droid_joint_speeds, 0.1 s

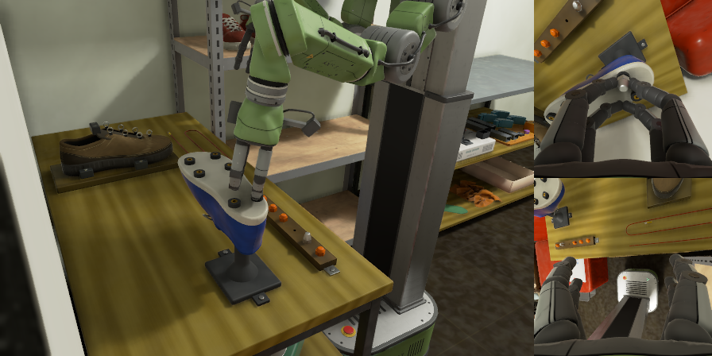R joints 15 -35 32 137 143 151 -149, 344 -163 268, 37 32 -87, 0 -94 -34, 126, tips 18 -74 147, 18 74 147, -18 74 147, -18 -74 147. L joints 17 17 33 61 140 131 -5, 599 317 194, 15 -9 -98, 55 83 1, 11, tips 18 14 147, 18 -14 146, -18 -5 143, -18 6 143. Torso joints 823. Base. Camera 872 879 538, -43 -77 -47, -88 47 2

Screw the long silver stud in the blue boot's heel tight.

[0.00, 0.00, 0.00, 0.00, 0.00, 0.00, 0.00, 0.00, 0.000, 0.000, 0.000, 0.000, 0.000, 0.000, 0.000, 0.000, 0.000, 0.000, 0.000, 0.000, 0.03, 0.09, 0.24, -0.51, -0.07, 0.25, -2.17, 1.00, 0.000, 0.000, 0.000, 0.000, 0.000, 0.000, 0.000, 0.000, 0.000, 0.000, 0.000, 0.000, 0.000, 0.000, 0.000, 0.00]
